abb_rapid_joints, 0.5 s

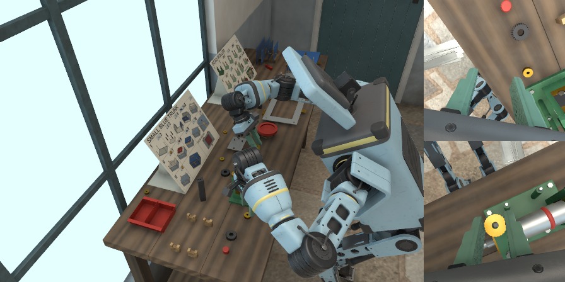R joints 132 -2 -80 65 -54 106 -92, 443 76 199, -50 11 -86, 22 98 0, 26. L joints 148 80 -87 120 108 -112 -90, 379 401 201, -1 0 -100, 72 -70 -1, 42. Torso joints 319. Base. Camera 159 1113 1083, 33 -71 -62, -93 -37 -7
T_ROB_R: MoveAbsJ [132.0,-1.6,-80.1,64.9,-54.2,105.7,-91.8], vmax, fine, tool0;
T_ROB_R: g_MoveTo 25.9;
T_ROB_L: MoveAbsJ [147.9,80.3,-87.4,120.3,108.5,-111.6,-90.4], vmax, fine, tool0;
T_ROB_L: g_MoveTo 41.8;
Set_torso [319.0];
Set_base [0.0,0.0,0.0];

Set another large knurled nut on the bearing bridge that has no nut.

T_ROB_R: MoveAbsJ [134.8,-4.9,-89.3,60.4,-49.4,107.2,-107.9], vmax, fine, tool0;
T_ROB_R: g_MoveTo 15.7;
T_ROB_L: MoveAbsJ [147.7,80.3,-87.1,120.4,108.5,-111.6,-90.3], vmax, fine, tool0;
